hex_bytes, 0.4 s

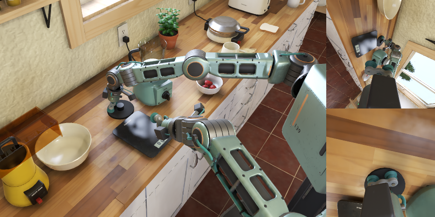R -210 904 938, -20 98 4, 17 0 98, 0. L -2 645 598, -51 57 64, -37 -82 44, 40. Camera 908, 2 69 72, 100 -2 0

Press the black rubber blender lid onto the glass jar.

81D7826BE8057A64B0000800800800800800800000
